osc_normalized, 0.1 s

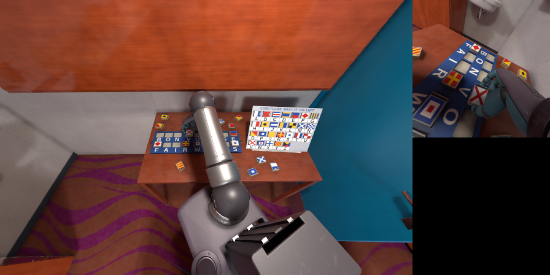R 616 -73 49, -22 12 -97, 47 88 0, 35, tips 15 12 124, 15 78 125, 6 45 63, -10 43 56, -22 42 51. Base. Camera 8 117 833, 52 -29 -81, -48 -88 0

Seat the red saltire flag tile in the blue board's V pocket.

[0.010, 0.004, -0.016, 0.000, 0.000, 0.000, 0.59, 0.000, 0.000, 0.000, 0.000, 0.000, 0.000, 0.000, 0.000, 0.000, 0.000, 0.000, 0.000, 0.000, 0.000, 0.000, 0.000, 0.000, 0.000]
